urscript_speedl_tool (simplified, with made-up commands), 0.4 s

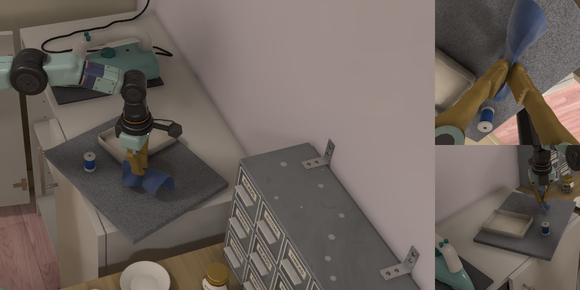R -50 1151 1141, 9 100 -2, -32 1 -95, 1. Camera 1233, 7 68 73, 99 -11 0

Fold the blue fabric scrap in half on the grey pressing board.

speedl(in_tool([0.004, 0.008, 0.002, 0.00, 0.01, -0.05]), a=5)
rq_move(253)
